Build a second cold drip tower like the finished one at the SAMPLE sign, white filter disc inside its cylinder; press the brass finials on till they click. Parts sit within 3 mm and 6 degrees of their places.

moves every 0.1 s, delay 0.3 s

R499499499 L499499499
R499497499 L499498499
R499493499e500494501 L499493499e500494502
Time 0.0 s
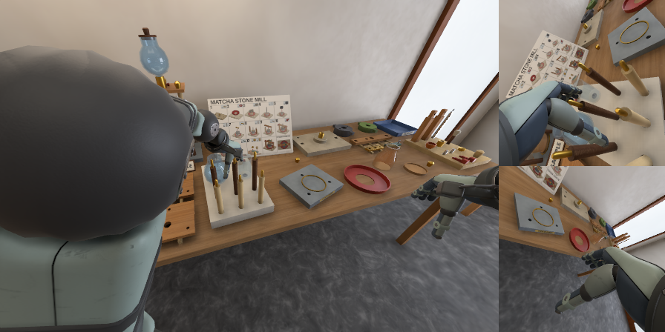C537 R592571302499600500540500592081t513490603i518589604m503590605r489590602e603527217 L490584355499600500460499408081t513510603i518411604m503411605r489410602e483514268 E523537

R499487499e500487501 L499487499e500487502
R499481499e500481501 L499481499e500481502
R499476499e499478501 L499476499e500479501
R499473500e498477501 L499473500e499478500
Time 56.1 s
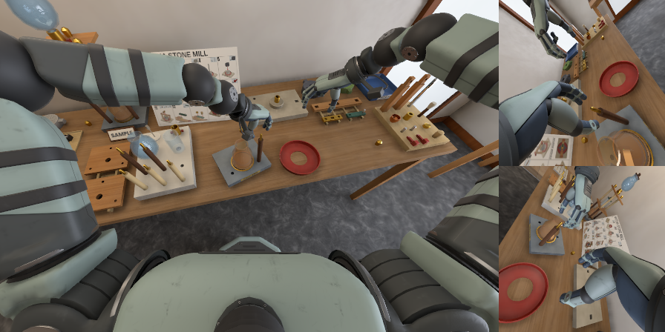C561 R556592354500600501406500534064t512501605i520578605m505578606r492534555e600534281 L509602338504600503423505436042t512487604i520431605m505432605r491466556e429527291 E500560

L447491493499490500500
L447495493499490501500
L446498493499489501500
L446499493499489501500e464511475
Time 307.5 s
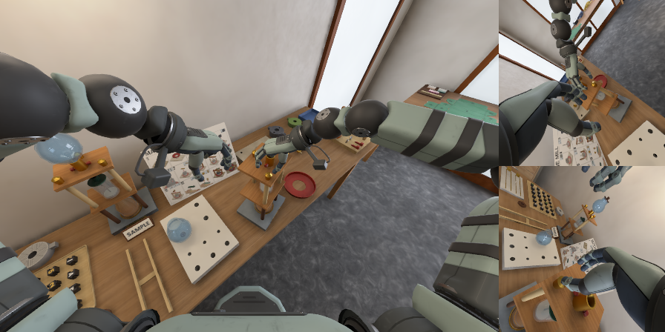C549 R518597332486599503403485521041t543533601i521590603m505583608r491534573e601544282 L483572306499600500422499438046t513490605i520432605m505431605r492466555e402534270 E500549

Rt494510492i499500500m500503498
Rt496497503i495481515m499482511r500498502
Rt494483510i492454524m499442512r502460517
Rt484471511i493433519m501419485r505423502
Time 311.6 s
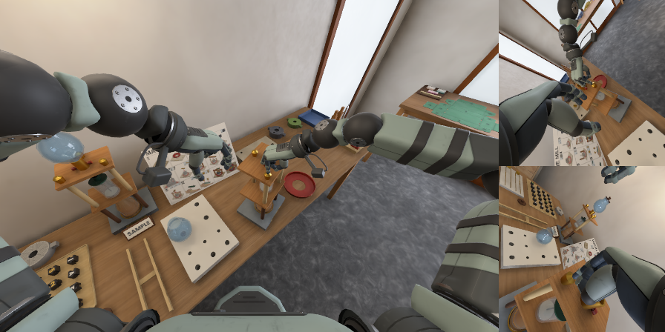C549 R518603333483598505404482520000t517537568i514541605m505536563r491534555e603548285 L483571307499600500422500438046t513490605i520432605m505431605r492466555e402535273 E500549

R503520502i499506501
R504520502i499505501
R504520501i499503501
Ri499502501
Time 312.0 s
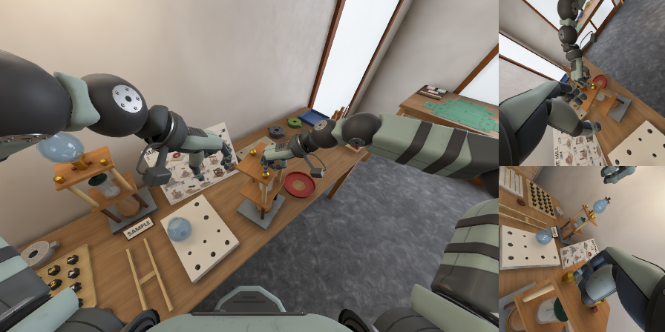C549 R518603334483598505404482520000t517537568i514545606m505536563r491534555e603548285 L483571307499600500422500438046t513490605i520432605m505431605r492466555e402535273 E500549

R503520498
Ri499503501
hold
Ri500502500
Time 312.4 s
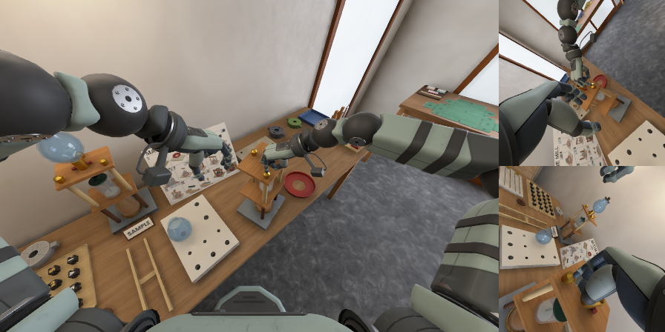C549 R518603334483598505404482520000t517537568i514543605m505536563r491534555e603548285 L483571307499600500422500438046t513490605i520432605m505431605r492466555e402535273 E500549

Ri500501500
hold
Ri499507502
hold
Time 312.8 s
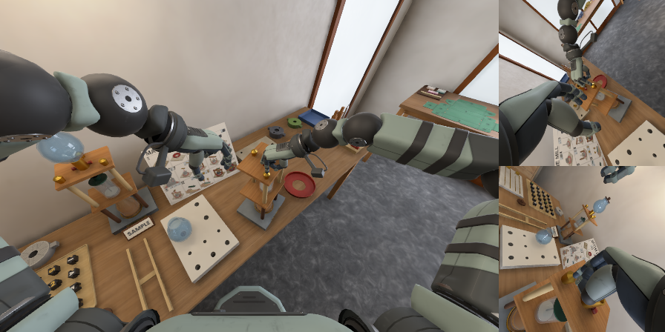C549 R518603334483598505404482520000t517537568i514542605m505536563r491534555e603548285 L483571307499600500422500438046t513490605i520432605m505431605r492466555e402535273 E500549

hold
R504512498i498509503
R504503498i499504502
R502491499i499506502
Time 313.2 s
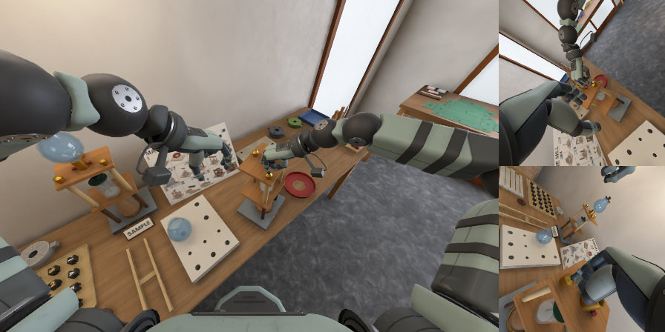C549 R518603334483598505404483520000t517537568i515537603m505536563r491534555e603548285 L483571307499600500422500438046t513490605i520432605m505431605r492466555e402535273 E500549

R500479499i500499500
R497471504i500497500
R494473511
R489484524i501497499
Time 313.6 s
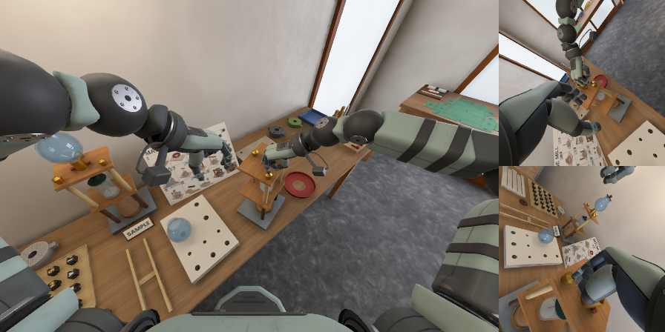C549 R519600332485599503403485521000t517537568i514543605m505536563r491534555e602545282 L483571306499600500422499438046t513490605i520432605m505431605r492466555e402535271 E500549

R484495536i500500501
R483501543
R484503542
R487507531
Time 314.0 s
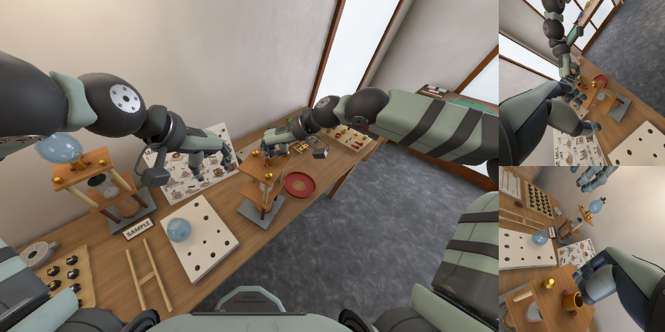C549 R517591339485599504403485521000t517537568i515539604m505536563r491534555e597542285 L483571306499600500422500438046t513490605i520432605m505431605r492466555e402535272 E500549

R492512519
R497513509
R500512502e497512508
R501508499e500509505
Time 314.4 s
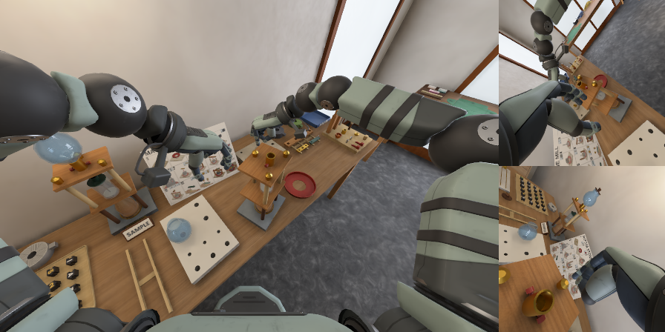C549 R510593355486599503403486521000t517537568i515539604m505536563r491534555e583542293 L483571306499600500422499438046t513490605i520432605m505431605r492466555e402535271 E500549

hold
hold
hold
hold
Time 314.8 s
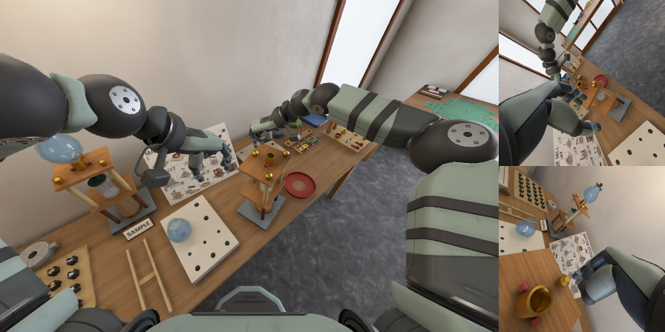C549 R509599358486599503403485521000t517537568i515539604m505536563r491534555e581546296 L483571306499600500422500438046t513490605i520432605m505431605r492466555e402535271 E500549

hold
hold
R500505499500499500500
R499510500
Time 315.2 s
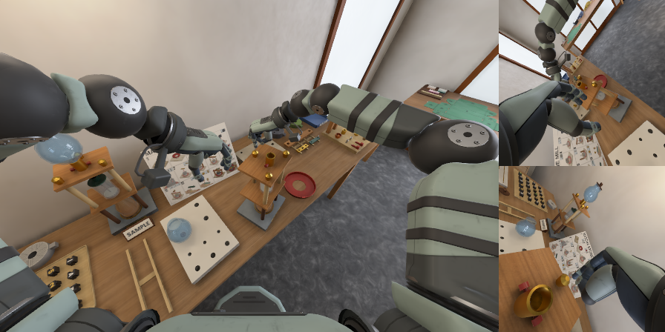C549 R509599358486599503403485521000t517537568i515539604m505536563r491534555e581546296 L483572306499600500422500438046t513490605i520432605m505431605r492466555e402535271 E500549

R499511500
R500510499
R501509498
R501509498
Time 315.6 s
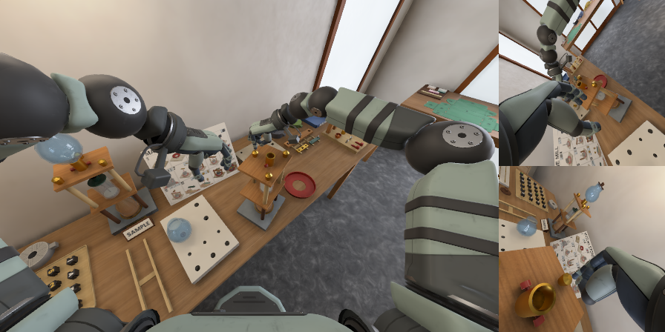C549 R509602358486599503403485520000t517537568i515539604m505536563r491534555e581548297 L483572306499600500422500438046t513490605i520432605m505431605r492466555e402535271 E500549

R501512499
R502515499
R502518500
R502520499
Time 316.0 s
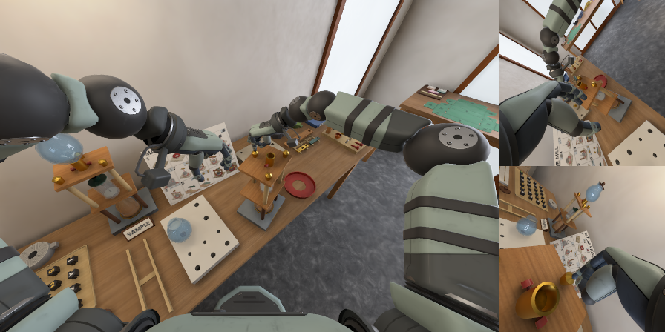C549 R508603359485599504403484520000t517537568i515539604m505536563r491534555e581549298 L483572306499600500422500438046t513490605i520432605m505431605r492466555e402535272 E500549

R503521499
Ri499505502
Ri499506502
Ri499504501
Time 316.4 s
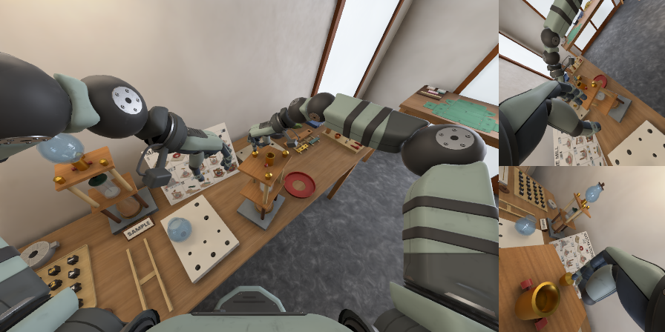C549 R508603360484599505403483519000t517537568i515537604m505536563r491534555e581550299 L483572307499600500422500438046t513490605i520432605m505431605r492466555e402535273 E500549

Ri499505502
R504521498
R505521498i499507502
R505521498
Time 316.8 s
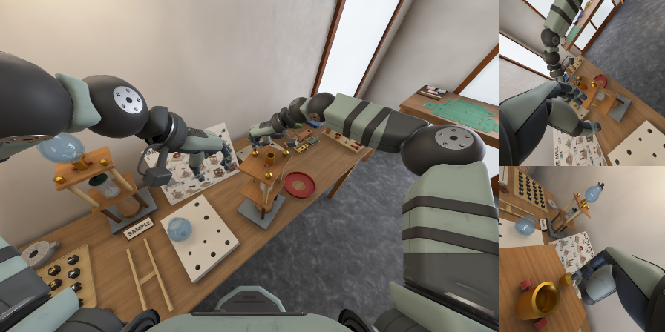C549 R508603360484599505403483519000t517537568i515537603m505536563r491534555e581550299 L483572307499600500422500438046t513490605i520432605m505431605r492466555e402535273 E500549

R503521497
R502521497i499506502
R501521498
R501521499i498510503
R501521500i499506502
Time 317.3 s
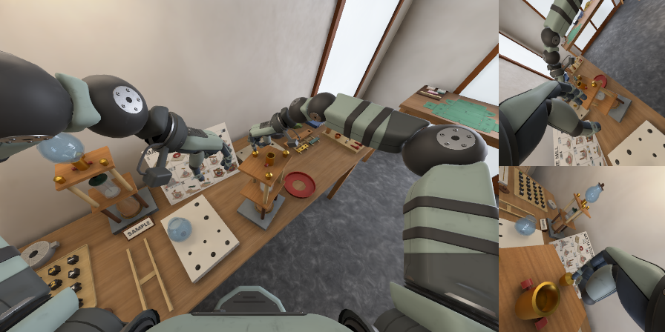C549 R508603360484599505403483519000t517537568i515539604m505536563r491534555e581550299 L483572307499600500422500438046t513490605i520432605m505431605r492466555e402535273 E500549

R502521500i498510503
R503521500i499506503
R504521500i498511504
R505521500i498508503
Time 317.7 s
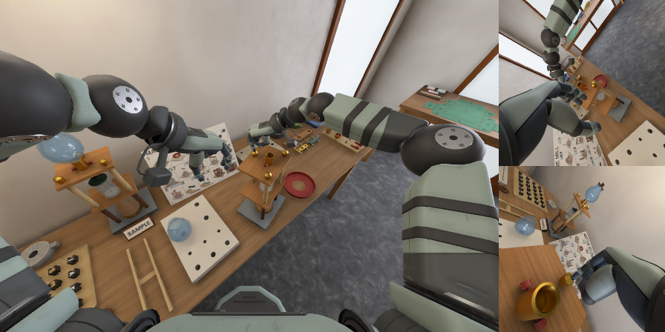C549 R508603360484599505403483519000t517537568i515539603m505536563r491534555e581550299 L483572307499600500422500438046t513490605i520432605m505431605r492466555e402535273 E500549

R505521499
R504521497i498508502
Ri498509502
Ri498510503
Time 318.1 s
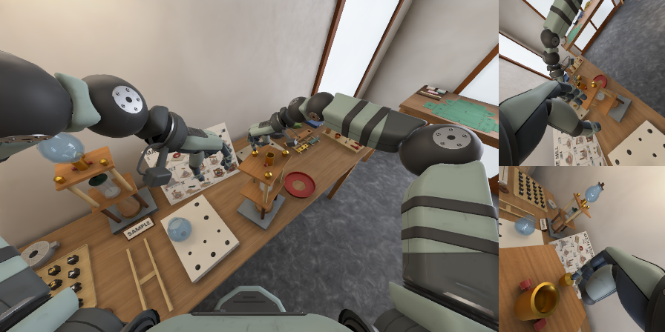C549 R508603360484599505403483519000t517537568i515538604m505536563r491534555e580550300 L483572307499600500422500438046t513490605i520432605m505431605r492466555e402535273 E500549

hold
Ri499503502
hold
Ri500501501
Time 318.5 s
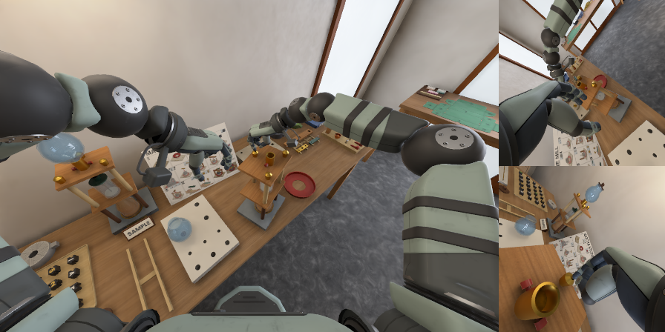C549 R508603360484599505403483519000t517537568i515540603m505536563r491534555e581550299 L483572307499600500422500438046t513490605i520432605m505431605r492466555e402535273 E500549

Ri499504501
R503520499i499503501
R504513498i499502501
R504503498i499505502
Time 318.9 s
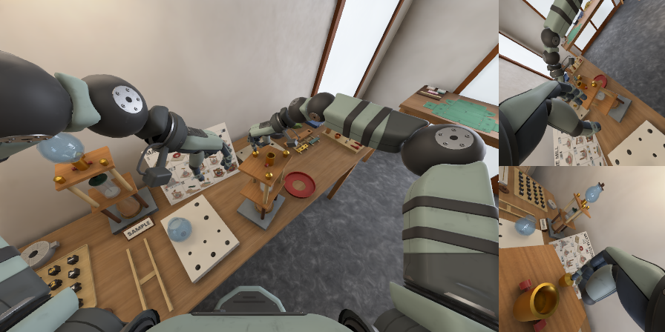C549 R508603360484599505403483519000t517537568i515536603m505536563r491534555e581550299 L483572307499600500422500438046t513490605i520432605m505431605r492466555e402535273 E500549

R503491498i499504502
R503479498i500501500
R508471497i500500501
R517474496
